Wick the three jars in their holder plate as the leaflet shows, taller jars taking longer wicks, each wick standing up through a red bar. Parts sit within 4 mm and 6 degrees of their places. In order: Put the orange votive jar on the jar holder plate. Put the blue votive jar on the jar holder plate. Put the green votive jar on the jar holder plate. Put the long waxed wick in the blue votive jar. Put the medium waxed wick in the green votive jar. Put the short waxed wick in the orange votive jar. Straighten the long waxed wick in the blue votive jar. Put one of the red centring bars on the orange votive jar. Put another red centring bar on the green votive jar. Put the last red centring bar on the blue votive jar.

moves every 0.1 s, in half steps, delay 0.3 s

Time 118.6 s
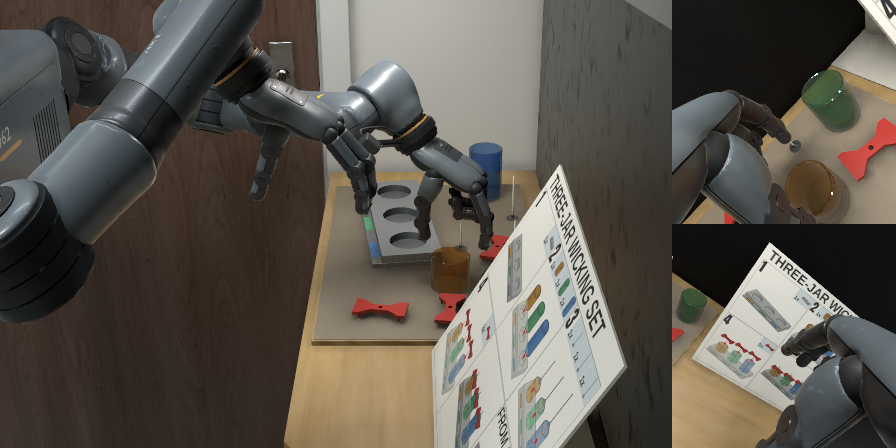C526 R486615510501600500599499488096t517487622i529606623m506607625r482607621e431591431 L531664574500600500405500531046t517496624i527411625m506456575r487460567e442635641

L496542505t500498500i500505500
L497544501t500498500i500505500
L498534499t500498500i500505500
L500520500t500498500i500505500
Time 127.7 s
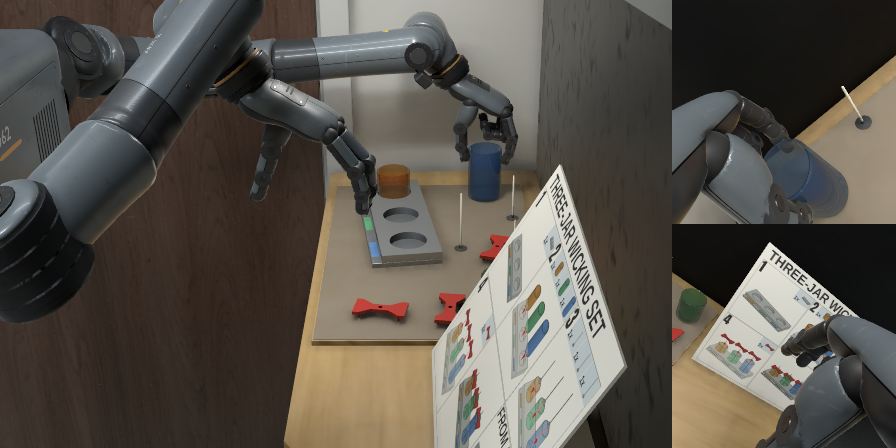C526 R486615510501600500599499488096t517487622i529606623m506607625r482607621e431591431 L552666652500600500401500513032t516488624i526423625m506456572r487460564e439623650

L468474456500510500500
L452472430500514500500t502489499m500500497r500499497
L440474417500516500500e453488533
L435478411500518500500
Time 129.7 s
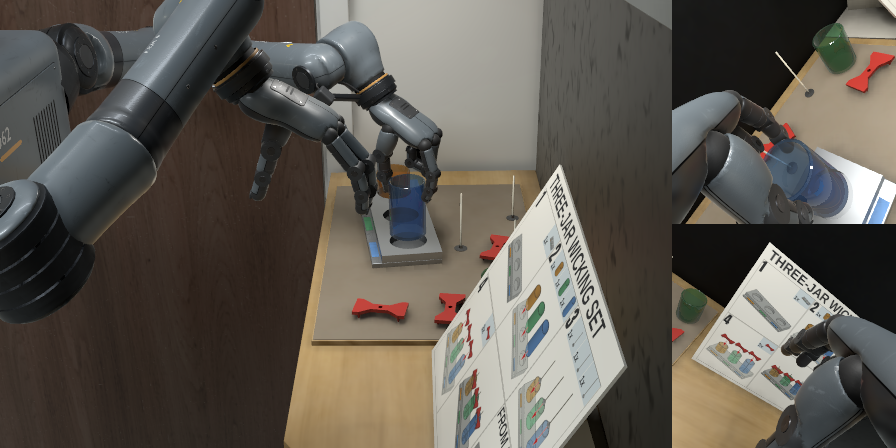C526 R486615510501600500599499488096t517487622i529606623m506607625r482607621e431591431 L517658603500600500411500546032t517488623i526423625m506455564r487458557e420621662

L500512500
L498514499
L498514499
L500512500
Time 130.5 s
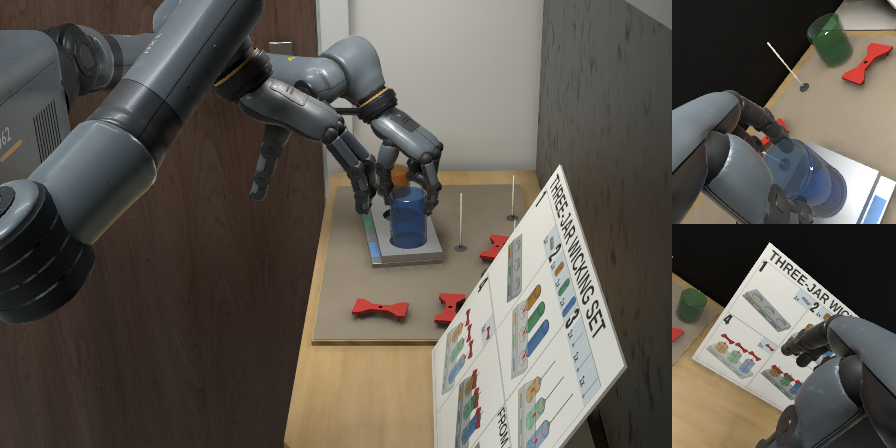C526 R486615510501600500599499488096t517487622i529606623m506607625r482607621e431591431 L517664603500600500411500546032t517488623i526423625m506455564r487458557e420623661

L500500500t501494500i500505500
Lt500501500i500501500
Li500499500
Lt500502500i500499500
Lt500502500i500498500
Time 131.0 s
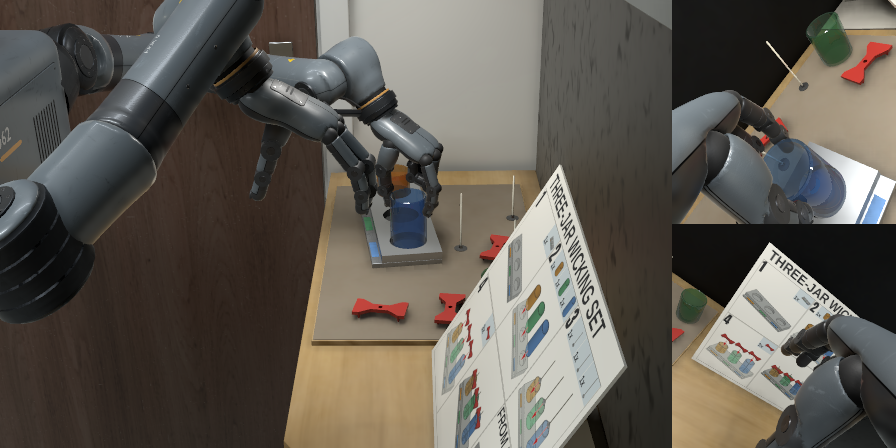C526 R486615510501600500599499488096t517487622i529606623m506607625r482607621e431591431 L517664603500600500411500546033t517488624i526423625m506455564r487458557e420624661

Lt500503500i500498500
L498486499t500507500i501491500m500501504r500501504
L501468498t500506500i501491500m500501507r500501505
L507448488m500501507r500501505
L516438470t500501500m500500506r500501506
L530456443m500500504
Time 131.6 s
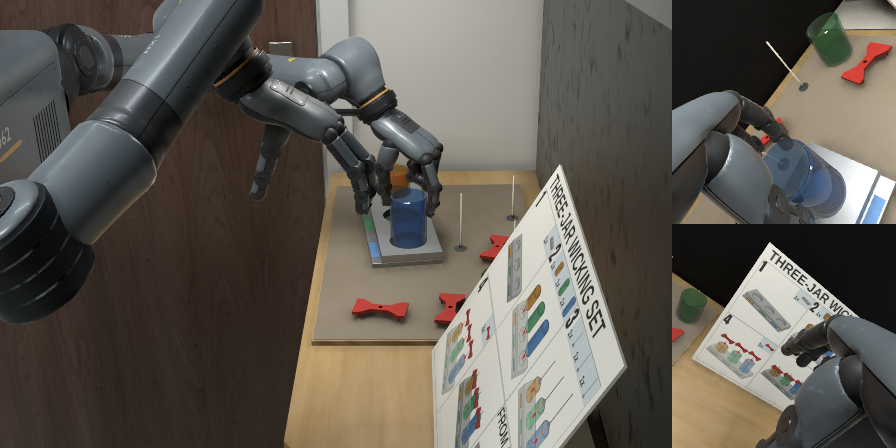C526 R486615510501600500599499488096t517487622i529606623m506607625r482607621e431591431 L517663603500600500411500546040t517493624i527418625m506456565r487458558e420623661

L543484422r500500503
L549506410
L550516408r500500501
L547520409
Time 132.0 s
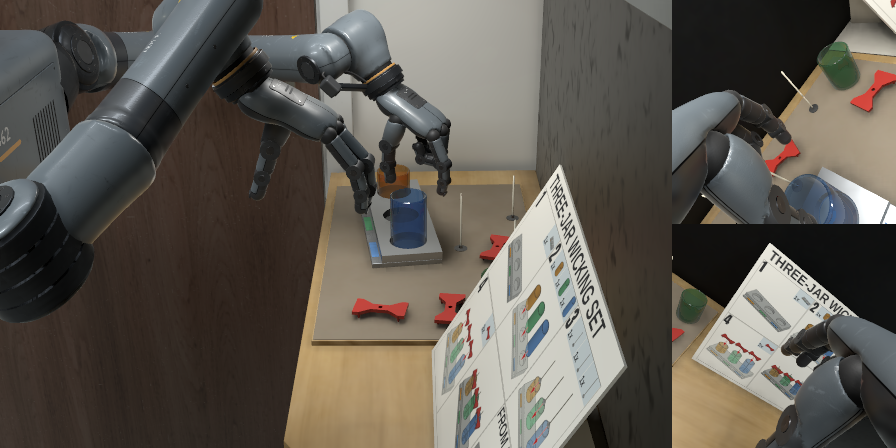C526 R485615510501600500599499488096t517487622i529606623m506607625r482607621e431591431 L521652596500600500411500546046t517497624i527411625m506456574r487460565e427622658

L547522409
L549522410
L549522412
L542520424
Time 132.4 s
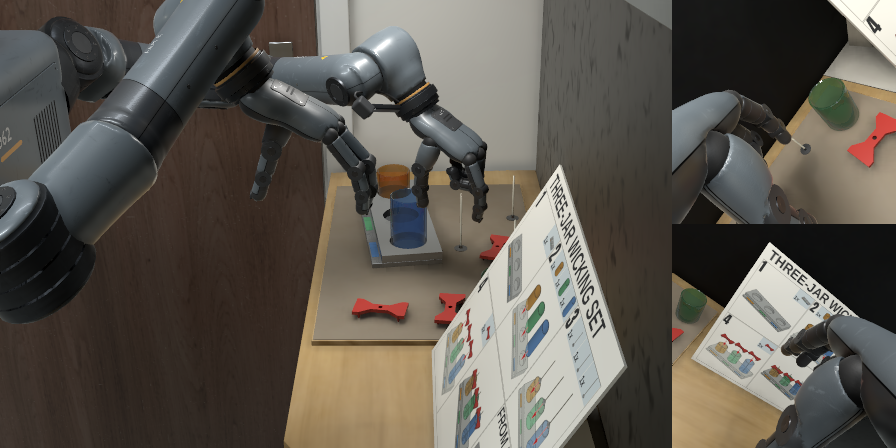C526 R486615510501600500599499488096t517487622i529606623m506607625r482607621e431591431 L531655577499600501411499546046t517497624i527411625m506456574r487460567e443627645

L532516437
L523510457
L514506475
L505504491
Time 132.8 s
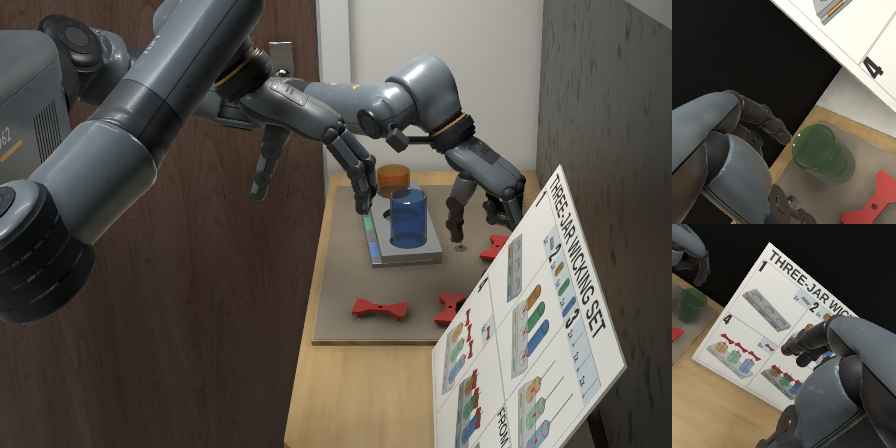C526 R486615510501600500599499488096t517487622i529606623m506607625r482607621e431591431 L541659558499600501411499546046t517497624i527411625m506456574r487460567e455630629

hold
L500500500
hold
L500502500t500498500i500503500
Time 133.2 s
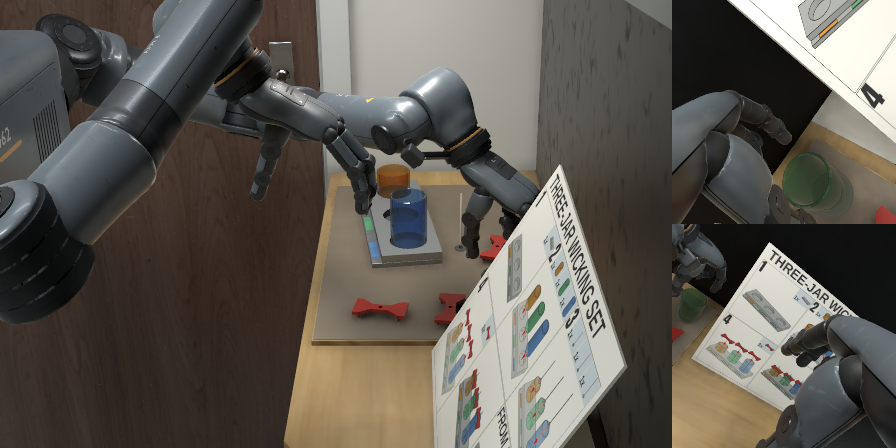C526 R486615510501600500599499488096t517487622i529606623m506607625r482607621e431591431 L545661552500600501411499546046t517497624i527411625m506456574r487460567e458630623

L500512500t500496500i499505500
L500524500t500496500
L500534500t500496500i499505500
L500540500t500497500i499505500
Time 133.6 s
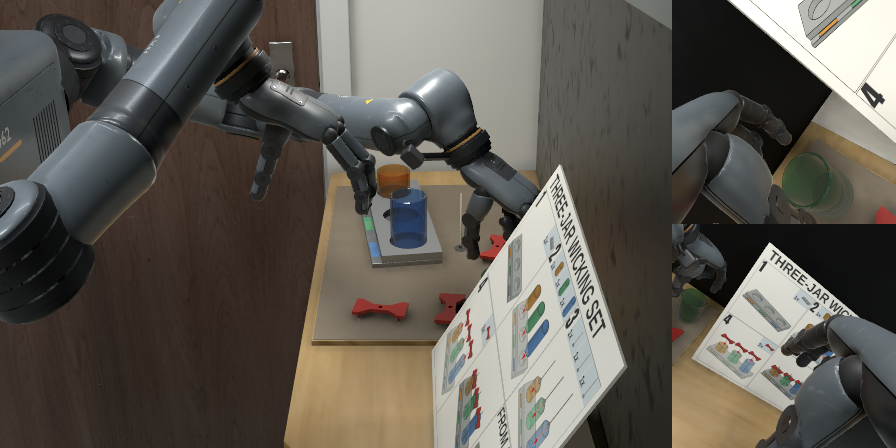C526 R486615510501600500599499488096t517487622i529606623m506607625r482607621e431591431 L545661552500600500411500546045t517496624i527413625m506456574r487460567e458630623

L500532500t500497500i499505500
L500518500t500497500i499505500
L500508500t500497500i500501500
Lt500497500i500499500
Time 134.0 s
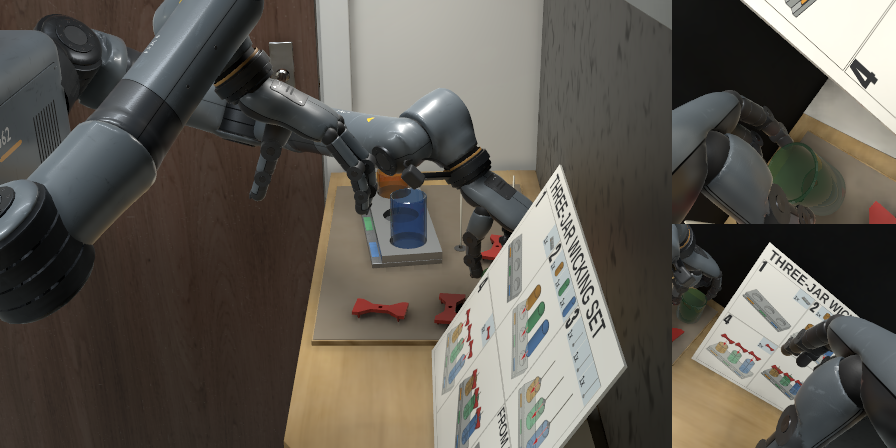C526 R486615510501600500599499488096t517487622i529606623m506607625r482607621e431591431 L545669552500600500411500546037t517492624i527420625m506456574r487460567e457633622

Lt500501500i500501500
Lt500498500i499506499r500500499
Lt500493500i499509499m500500497r500500497
Lt501490500i499511499
Lt501490499m500500497r500500497
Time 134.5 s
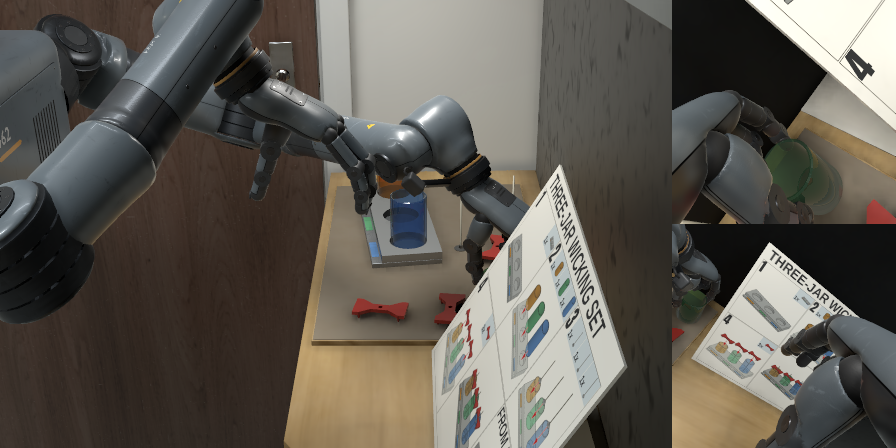C526 R486615510501600500599499488096t517487622i529606623m506607625r482607621e431591431 L545670552500600500411500546034t517489624i527420625m506456574r487460567e456634622

Lt501489499i499511498m500500497r500500497
L499498502m500500497r500500497
L498488506m500500497r500500497
L494476515m500500497r500500497
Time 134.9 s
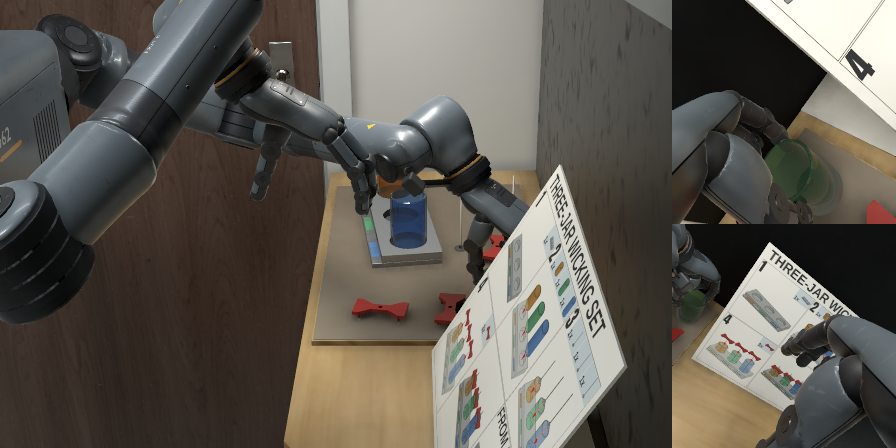C526 R486615510501600500599499488096t517487622i529606623m506607625r482607621e431591431 L545670552500600500411500546032t516488624i526423625m506456571r487460564e456634622

L483460539498504499500
L474450563500506500500m500500497r500499498e477478560
L468444580500506500500e471472570
L465446587499506502500e464472572
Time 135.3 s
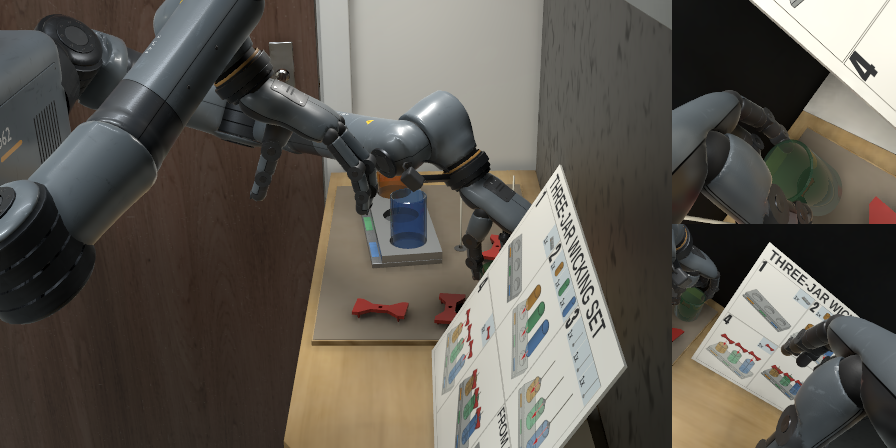C526 R486615510501600500599499488096t517487622i529606623m506607625r482607621e431591431 L545668553500600500411500546032t516488624i526423625m506456568r487460560e456633623

L462448588499506502500t502489499m500499498r500499499e458472570
L465448587500506500500
L464448589500506500500
L461448590501506503500
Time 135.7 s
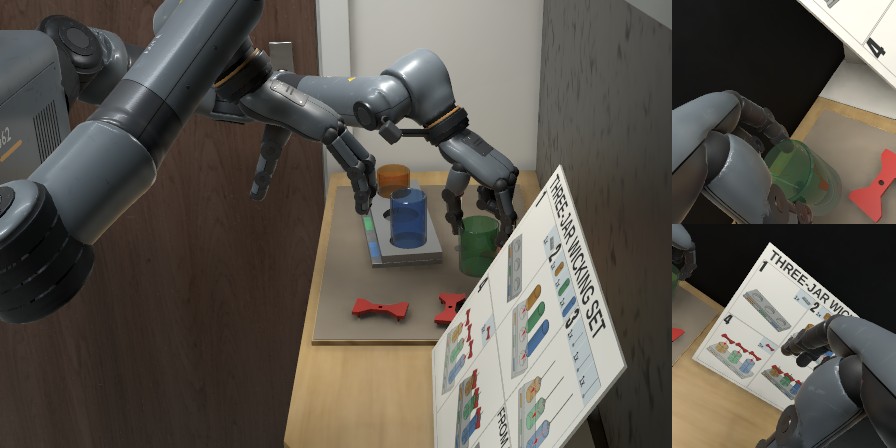C526 R486615510501600500599499488096t517487622i529606623m506607625r482607621e431591431 L538657569500600500413500550032t516488624i526423625m506456565r487459558e450629637

L461450590501508503500
L463456593500508500500
L462466595500506500500
L460476598499506502500
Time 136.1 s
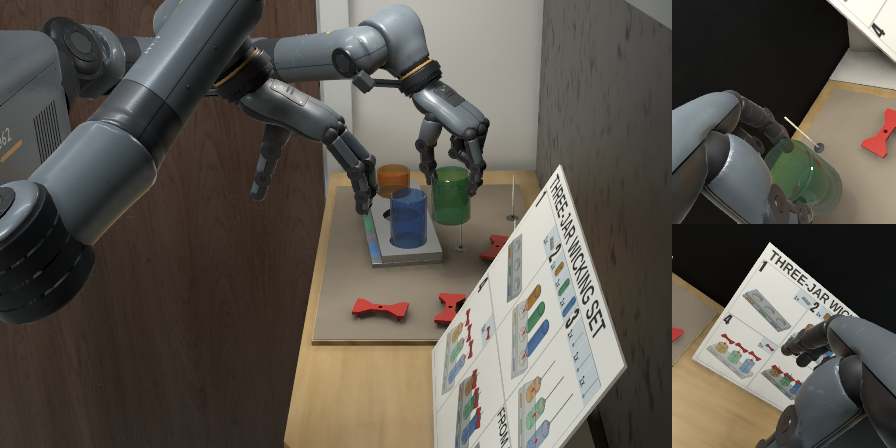C526 R486615510501600500599499488096t517487622i529606623m506607625r482607621e431591431 L531647588500600500415501553032t516488624i526423625m506455563r487458557e439622651

L461500596499508502500
L464528589
L471558570501504503500
L481576550502504501500
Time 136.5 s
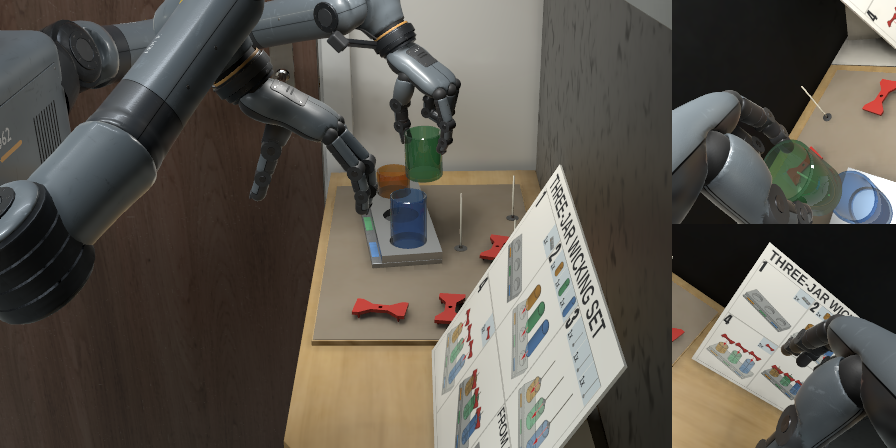C526 R486615510501600500599499488096t517487622i529606623m506607625r482607621e431591431 L522640608501600500418501557032t516488624i526423625m506455563r487458557e425614661

L489576528
L495564513
L498548506
L499538502
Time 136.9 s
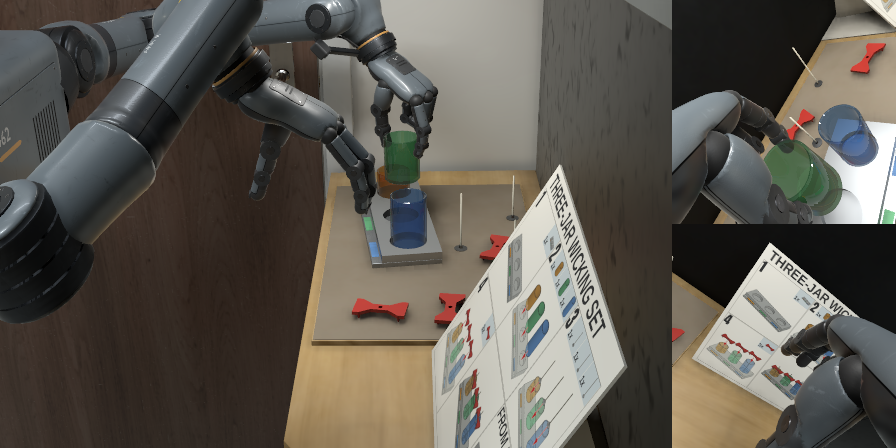C526 R485615510501600500599499488096t517487622i529606623m506607625r482607621e431591431 L516650623501600500420501561032t516488624i526423625m506455563r487458557e414615665

L498520499
L498506499
hold
hold
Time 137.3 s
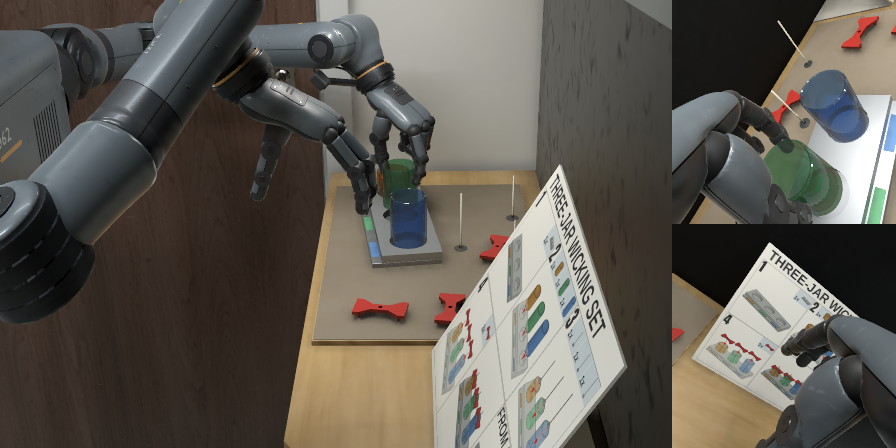C526 R486615510501600500599499488096t517487622i529606623m506607625r482607621e431591431 L516662625500600500421500561032t516488624i526423625m506455563r487458557e412620665

L502502501501500503500
L503506499
L503510499
L500512500
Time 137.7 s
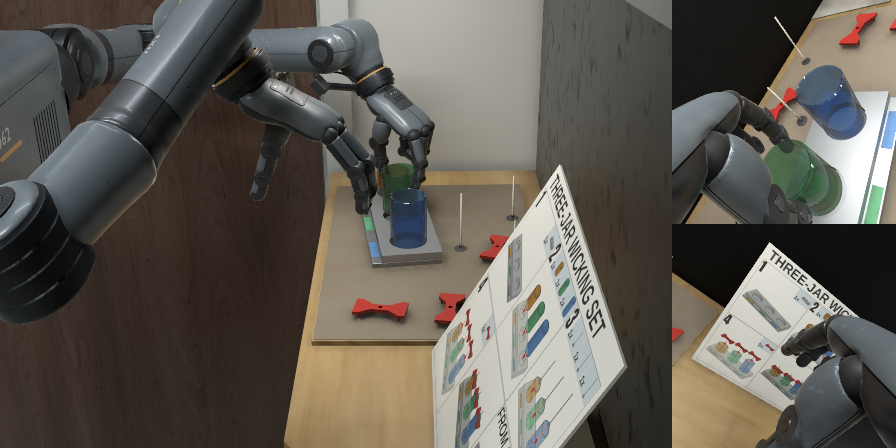C526 R486615510501600500599499488096t517487622i529606623m506607625r482607621e431591431 L515663625500600500421500561032t516488624i526423625m506455563r487458557e411620665

L500512500
L498514499
L498512499
L500512500
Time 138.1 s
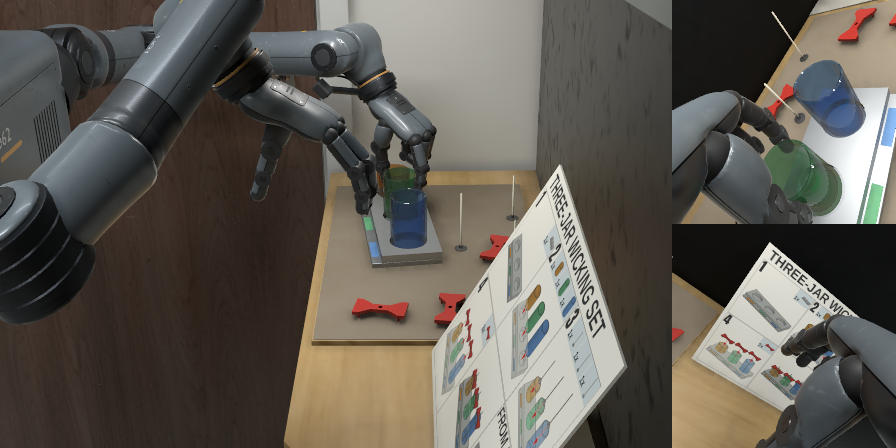C526 R486615510501600500599499488096t517487622i529606623m506607625r482607621e431591431 L516665625499600500421499561032t516488624i526423625m506455563r487458557e412621664

hold
hold
hold
L498500499t502492499i499508499r500499499
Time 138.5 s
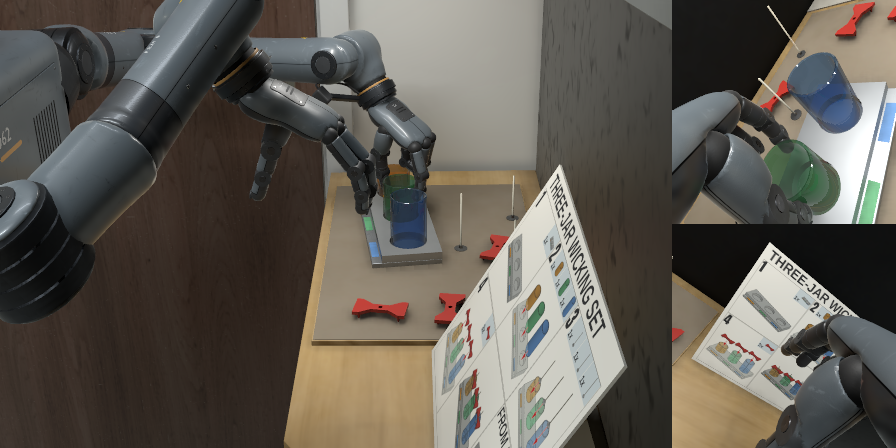C526 R486615510501600500599499488096t517487622i529606623m506607625r482607621e431591431 L516668625499600500421499561032t516488624i526423625m506455563r487458557e412622664

L498502499t501497500i500503500r500499500
Lt500501500i500499500r500501500
Lt500501500i500499500r500501501
Lt500502500i500498500
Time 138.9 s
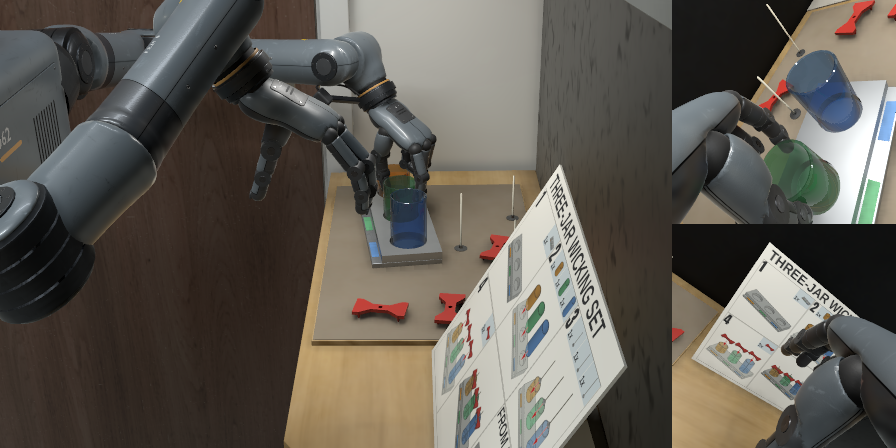C526 R486615510501600500599499488096t517487622i529606623m506607625r482607621e431591431 L516668625499600500421499561033t516489623i526423625m506455563r486457557e412622664

L500498500t500502500i500498500
L500486500t500504500i500494500m500500502r500500501
L501468498t500502500m500500506r500501505
L503442493m500502507r500502506e509474504
L510422485t501500500m500501507r500501506e521466502
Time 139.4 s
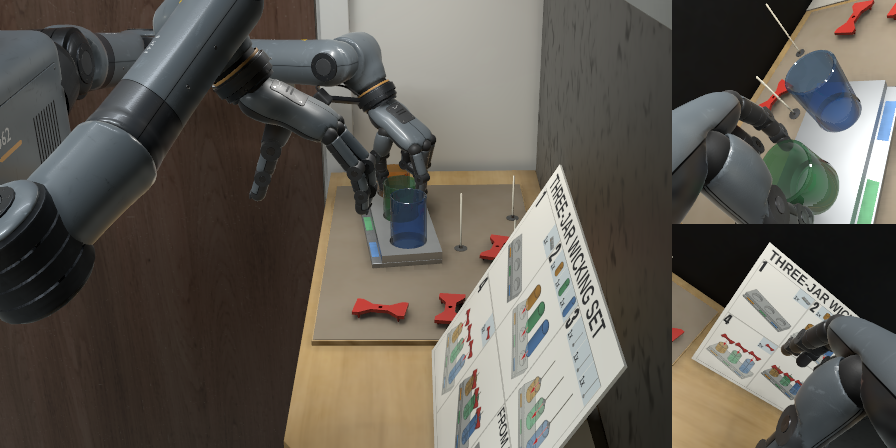C526 R486615510501600500599499488096t517487622i529606623m506607625r482607621e431591431 L516668625499600500421499561037t516491623i527420625m506455563r487458557e412622664

L525424462m500500506r500500504
L538438440r500500503
L551462423
L558484415m500500501
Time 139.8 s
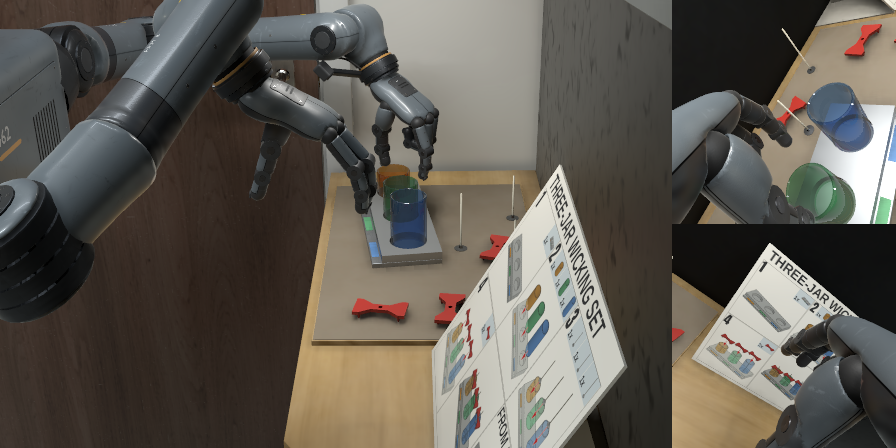C526 R485615510501600500599499488096t517487622i529606623m506607625r482607621e431591431 L517655623499600500420499561040t516493623i527415625m506457571r487460564e414617664

L559494411
L558498411
L558500411499500497500
L558502411
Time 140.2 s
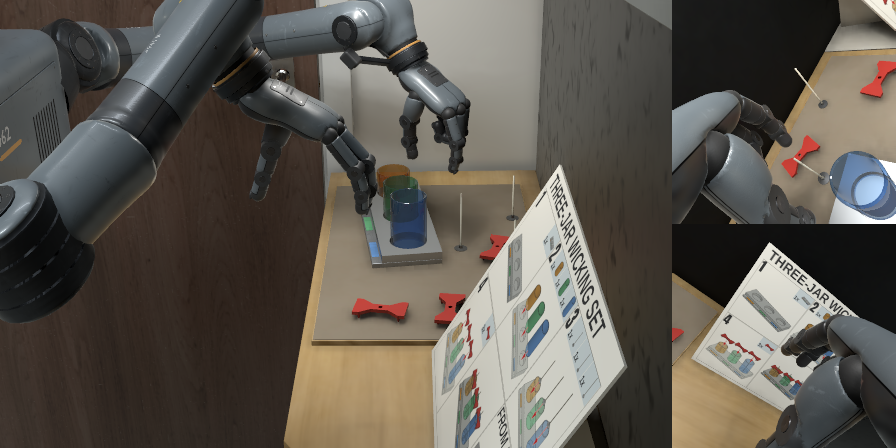C526 R486615510501600500599499488096t517487622i529606623m506607625r482607621e431591431 L528648606499600501421499561041t517493623i527415625m506456575r487460566e429618658

L558504411
L554506414
L547510426
L538514440
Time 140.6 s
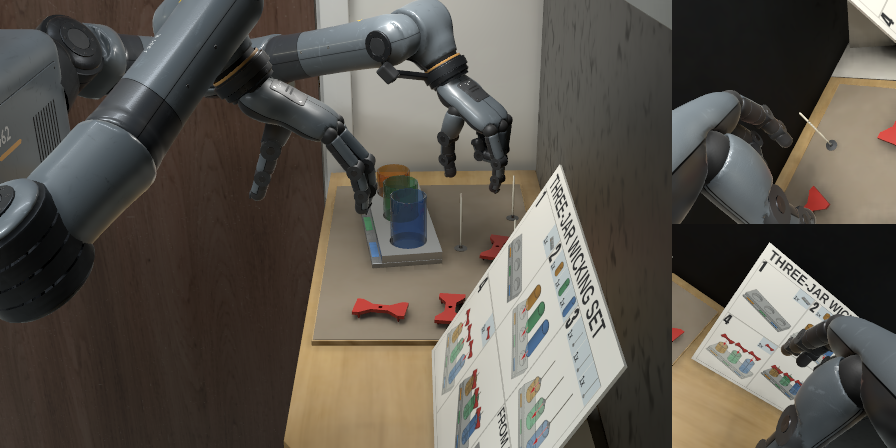C526 R486615510501600500599499488096t517487622i529606623m506607625r482607621e431591431 L541648587499600500421499561041t517493623i527415625m506456575r487460566e445622646

L526516461499500497500
L514514480
L505508493
L501504498
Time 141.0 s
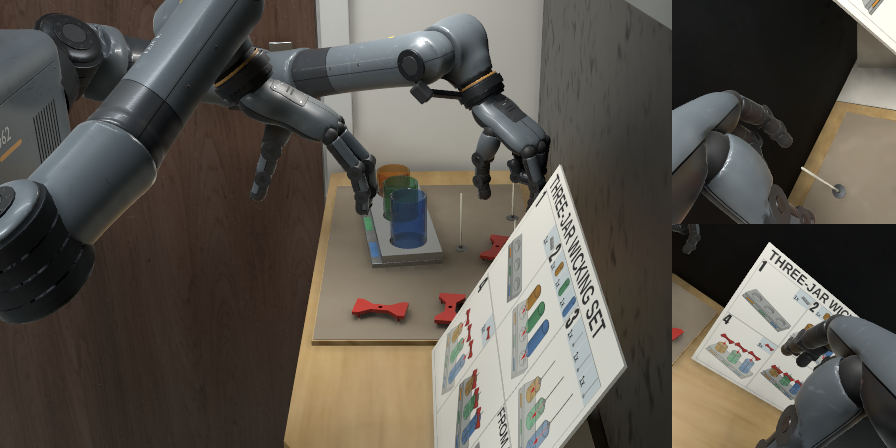C526 R486615510501600500599499488096t517487622i529606623m506607625r482607621e431591431 L550650572499600500421499561041t517493623i527415625m506456575r487460566e456622632

hold
hold
L502508501t500498500i500503500
L502516501t500492500i499509500
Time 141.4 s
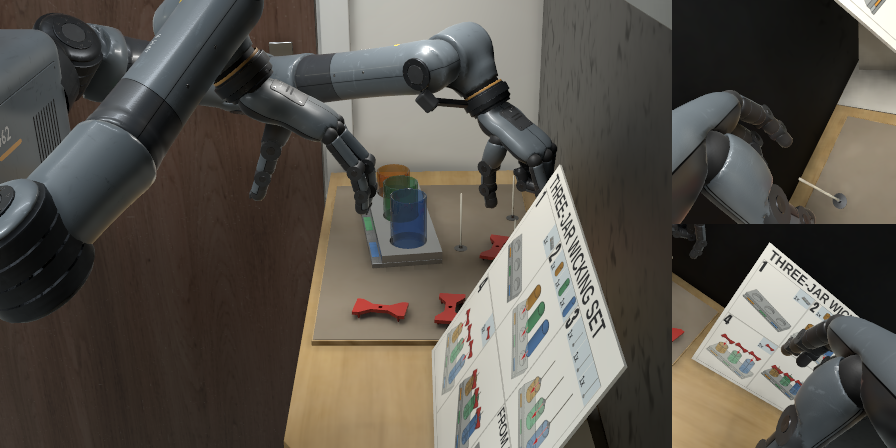C526 R486615510501600500599499488096t517487622i529606623m506607625r482607621e431591431 L552652571500600500421500561041t517493623i527415625m506456575r487460566e458623629

L500522500t500489500i499512500
L500524500t500490500i499512500
L500522500t500492500i499512500
L500518500t500493500i499511500
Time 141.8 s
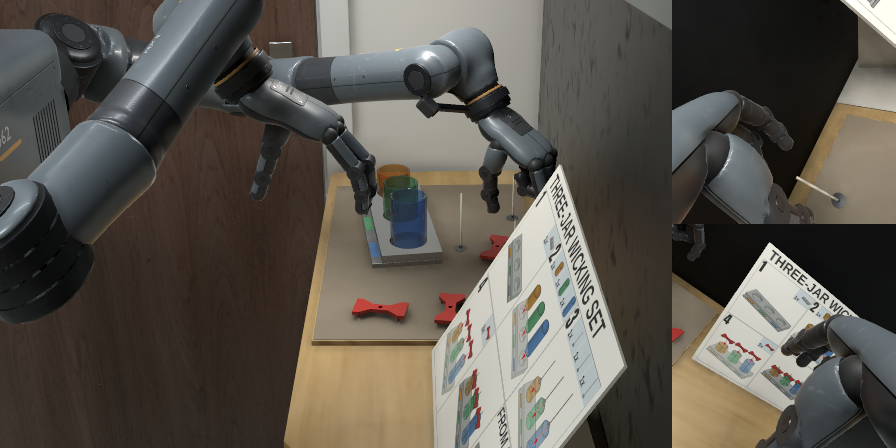C526 R486615510501600500599499488096t517487622i529606623m506607625r482607621e431591431 L552654570500600500421500561033t517488623i526421625m506456575r487460566e457624629

L500510500t500492500i500505500
L500504500t500490500i500504500
Lt500499500i500504499
Lt500501499i500505499m500500498r500500499
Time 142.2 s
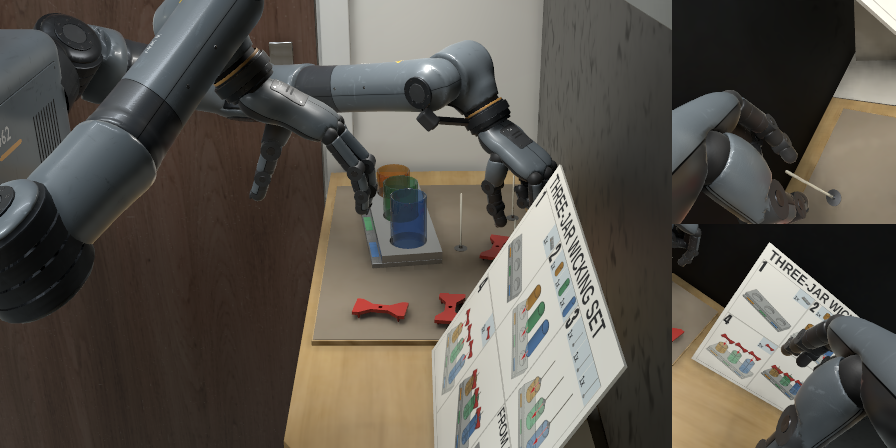C526 R486615510501600500599499488096t517487622i529606623m506607625r482607621e431591431 L552658571500600500421500561015t517478624i525436625m506456575r487460566e457626629

Lt500497500i500501500m500500501r500500501
Lt500497500i500501500m500499500r500499500
Lm500500499r500499499
Lt500497500i500502500m500500501r500500501
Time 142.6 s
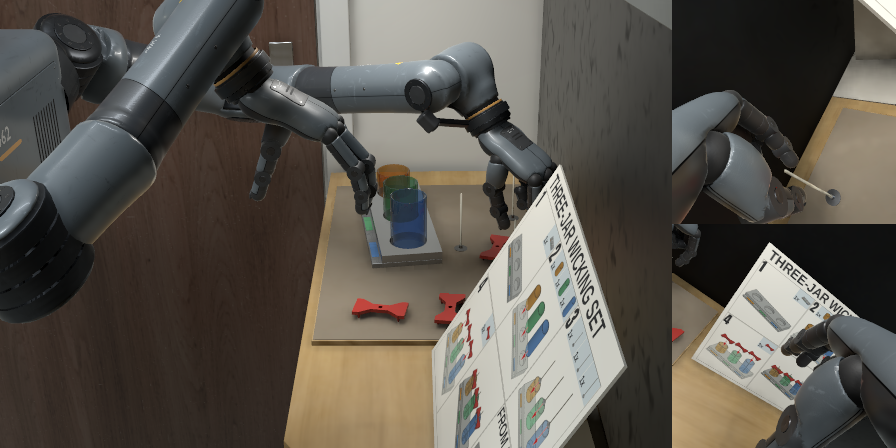C526 R486615510501600500599499488096t517487622i529606623m506607625r482607621e431591431 L552659571500600500421500561009t517474623i525441624m506456574r487460566e457626629

L497500501t500496500i500503500m500500501r500500501
Lt500496500i500503500m500500501
Lt500496500i500504500
Lt500496500i500504500
Lt500496500i500504500
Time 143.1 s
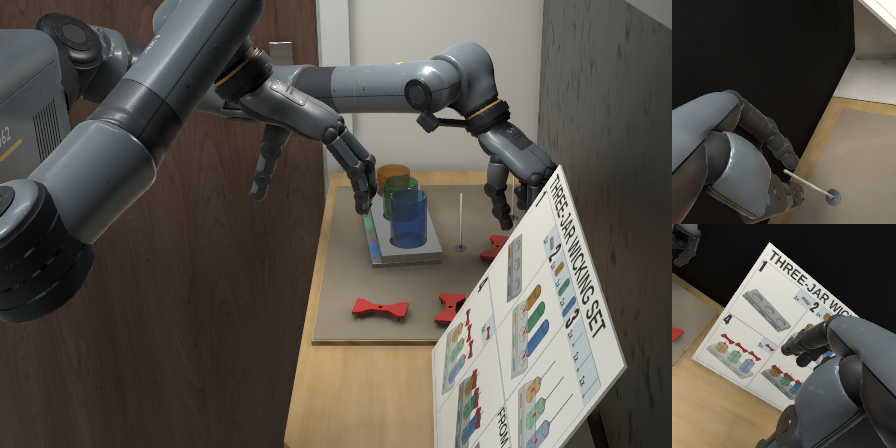C526 R486615510501600500599499488096t517487622i529606623m506607625r482607621e431591431 L552659571500600500421500561003t517469623i524442625m506456575r487460567e456626629

Lt500496500i500504500
Lt500496500
Lt500499500i500501500
Lt500498499i500502499m500500498r500500498
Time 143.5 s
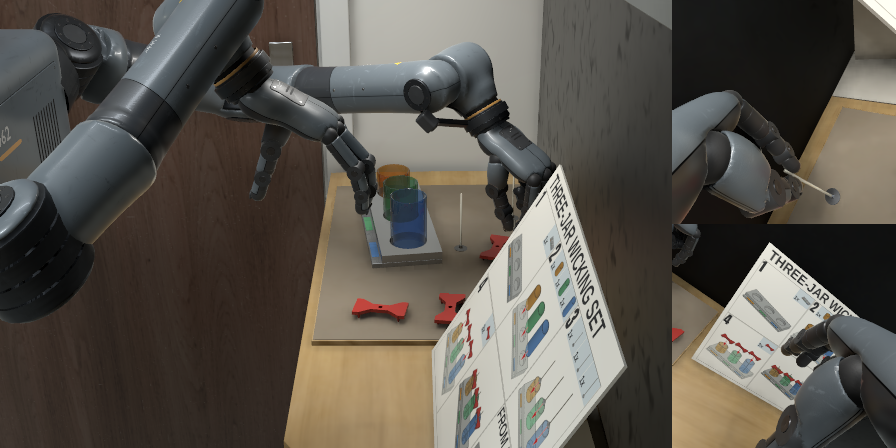C526 R486615510501600500599499488096t517487622i529606623m506607625r482607621e431591431 L552659571500600500421500561000t517464623i524447625m506456575r487459567e456626629

Lt501497499i500503499m500500497r500500497
Li500504499
Lm500500498r500500498
hold
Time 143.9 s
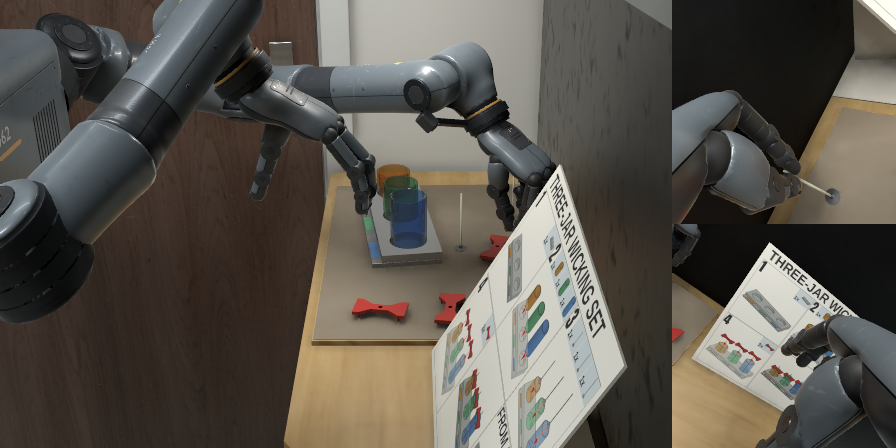C526 R486615510501600500599499488096t517487622i529606623m506607625r482607621e431591431 L552659571500600500421500561000t517463624i524448625m506456574r487459566e456626629

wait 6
L496488505
L487474512500496500500
L470458529498490499500
L453446544496486499500
